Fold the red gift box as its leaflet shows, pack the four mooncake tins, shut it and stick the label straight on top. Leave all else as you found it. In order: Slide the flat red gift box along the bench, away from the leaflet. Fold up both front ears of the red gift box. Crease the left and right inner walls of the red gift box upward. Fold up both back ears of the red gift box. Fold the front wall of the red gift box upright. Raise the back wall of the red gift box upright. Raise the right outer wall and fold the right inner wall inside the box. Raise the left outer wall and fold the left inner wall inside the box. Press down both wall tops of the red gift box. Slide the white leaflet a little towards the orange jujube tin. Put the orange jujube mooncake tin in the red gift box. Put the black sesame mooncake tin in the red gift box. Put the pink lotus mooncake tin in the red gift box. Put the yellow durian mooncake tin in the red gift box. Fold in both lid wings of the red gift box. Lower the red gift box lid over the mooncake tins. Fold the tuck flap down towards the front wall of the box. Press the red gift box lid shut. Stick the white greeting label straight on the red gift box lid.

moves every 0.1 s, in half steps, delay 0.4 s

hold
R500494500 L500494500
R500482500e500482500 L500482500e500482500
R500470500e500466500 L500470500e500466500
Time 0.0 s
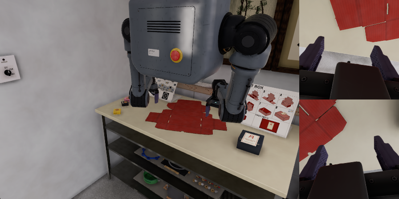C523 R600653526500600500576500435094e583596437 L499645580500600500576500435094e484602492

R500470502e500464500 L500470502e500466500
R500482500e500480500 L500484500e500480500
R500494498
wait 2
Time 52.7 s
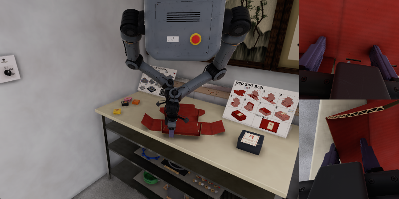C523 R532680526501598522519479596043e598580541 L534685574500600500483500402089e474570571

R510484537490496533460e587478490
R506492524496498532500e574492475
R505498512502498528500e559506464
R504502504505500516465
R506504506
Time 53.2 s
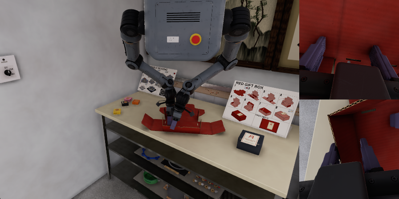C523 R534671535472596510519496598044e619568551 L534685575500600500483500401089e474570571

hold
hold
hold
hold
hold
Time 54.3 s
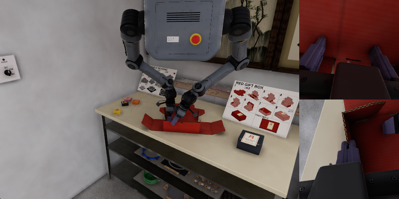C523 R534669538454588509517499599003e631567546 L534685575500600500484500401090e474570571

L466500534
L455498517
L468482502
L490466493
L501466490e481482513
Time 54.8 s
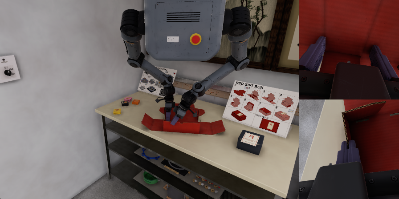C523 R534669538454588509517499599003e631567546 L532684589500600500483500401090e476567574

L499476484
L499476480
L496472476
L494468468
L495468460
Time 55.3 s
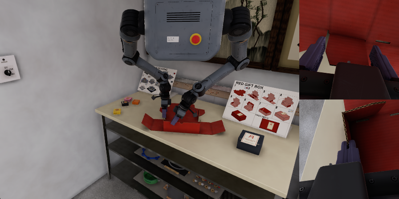C523 R534669538454588509517499598003e631567546 L526678590500600500483500401090e468563576

L493472449
R504512500 L490476443
L488484437
L488492435
L488500433
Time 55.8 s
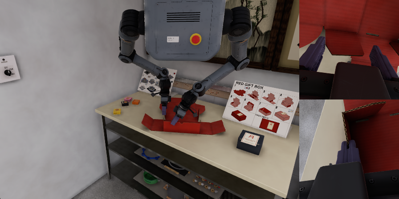C523 R534669538454588508517500599003e632567546 L525669585501600502484502401090e461560577

L488506433e493510489
L488516439e497512490
L490522447
L491526457
L494526468
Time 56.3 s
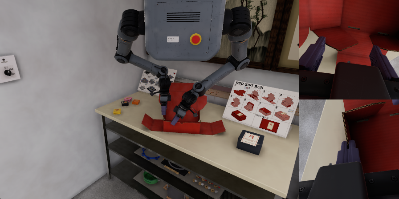C523 R534669538453588508516500599002e632567546 L523663572501600503484503401090e455561575

L497522486
hold
L498516498
hold
L500518498496500502493
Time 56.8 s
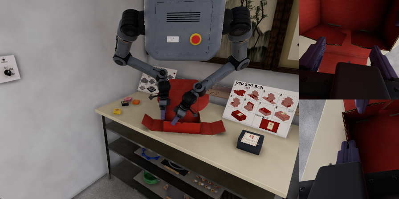C523 R534669538453588508517500599003e632567546 L521665560501600502484502401089e454563573

L508520497
R504512502500502498540 L518524495
R504512502500504498540 L516526495
R504512500500504498540 L510522501500498500500
R504512500500502498540 L502522502
R500504498500500500524
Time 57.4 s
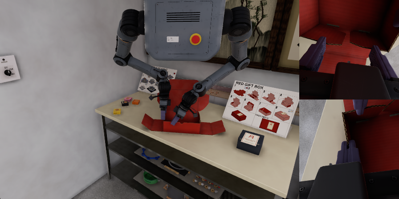C523 R534669538453588508517500599003e632567545 L522666559500600501483501401081e455564573

hold
hold
hold
R502492500
R504460500500502498500
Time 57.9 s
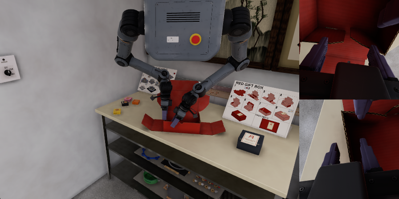C523 R534671538453588508518500598043e632568545 L524666559500600501483501401081e457565573

R512430503498506498500
R546442505494522496500e550468495
R582472508489540491500e564474476
R602492509485552489500e571478461
R610500509485556489500e569478455
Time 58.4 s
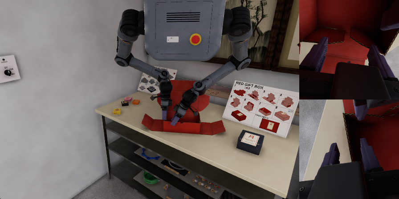C523 R535665538454588509519500598044e633567546 L524666559500600501483501401081e457565573

R612504508483556489500e565476452
R612504510483556489500e561474454
R612502510485556489500e555472456
R612500508485556487500e549470459
R612502508483556487500e541470463
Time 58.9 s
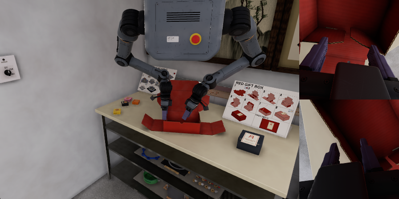C523 R559659540467593515558508581044e650559539 L524666559500600501483501401081e457564572

R610502507483556489500e536470464
R612502506483556489500e532470468
R612502506483556489500e528470472
R608502505485554489500e524472476
R606510503487548489500
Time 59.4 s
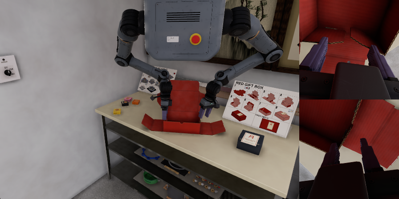C523 R589659543485598512592509538044e665551527 L524666559500600501483501401081e457564573

R596530498491534491500
R587550492494520496500
R579562489496508498500
R573564489
R543542493
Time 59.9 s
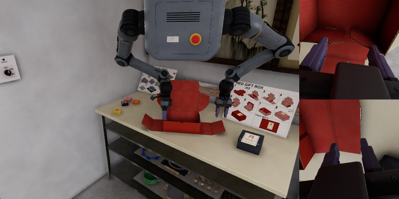C523 R618661544498600502599502489044e673543518 L524666559500600501483501401081e457564572

hold
R502500500
hold
hold
hold
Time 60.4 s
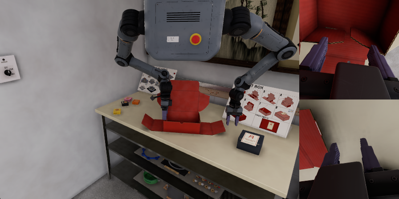C523 R635675542500600500599500483044e673545514 L524666559500600501483501401081e457564573

hold
R504498500
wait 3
R494522500e489514513
R484540501e481526521
R478526503e483522517
R480500503e493506510
R480474505
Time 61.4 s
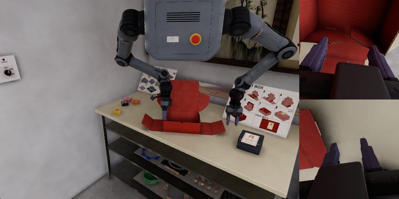C523 R635675542500600500599500483044e673545514 L524666559500600501483501401081e457564572

R476458506
R461454507
R447458510
R437474512
R431492513e476520534
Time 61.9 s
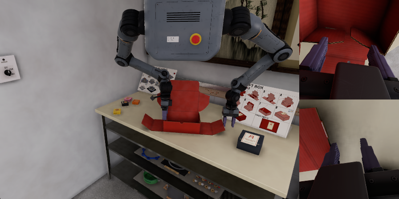C523 R629676542500600500599500483043e670549517 L524666559500600501483501401081e457564573

R433506512e469526538
R447516510
R484534503
R518550497
R532558494
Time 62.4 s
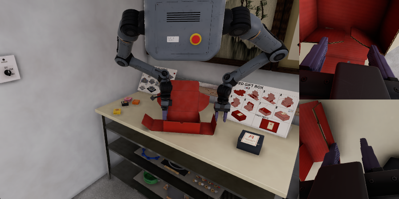C523 R614669545500600500599500483043e668549522 L524666559500600501483501401081e457564573

R524554496
R512538499502500500500
R500522500
R492510501
R488502503e491502511
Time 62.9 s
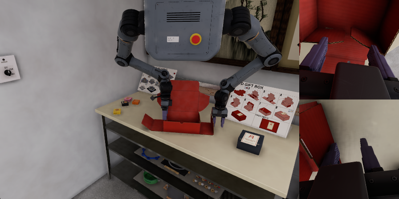C523 R613681545500600500599500483044e663556524 L524666559500600501483501401081e457564573

R488492503500500504500
R492480501501500508500
R490470501503500518500
R484466503504500528500
R474462504506500534500
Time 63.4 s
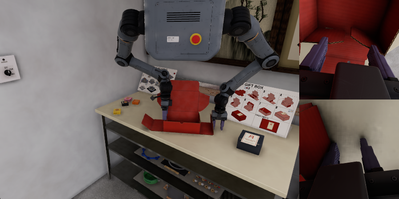C523 R612685545500600500599500483043e661559525 L524666559500600501483501401081e457564572

R466460506507500539500
R455462507507500539500
R447464508507500539500
R443470510508500537500
R451478509506500530500e502500496
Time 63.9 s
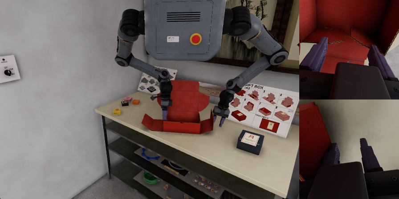C523 R609677546478598504596522484043e668552519 L524666559500600500483500401082e457564572

R453480509503500520500
R455480509
R457482507
R461486507
R459488507500500498500
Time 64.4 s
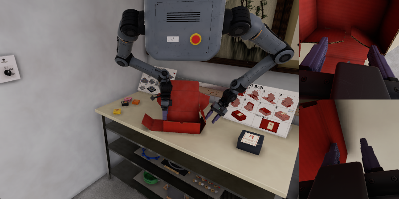C523 R596669548449586509585551486043e671550514 L524666559501600500483500401081e457564573

R455492507500500496500
R443502510497500488500
R437512510495500480500e458530553
R462514505497500482500
hold
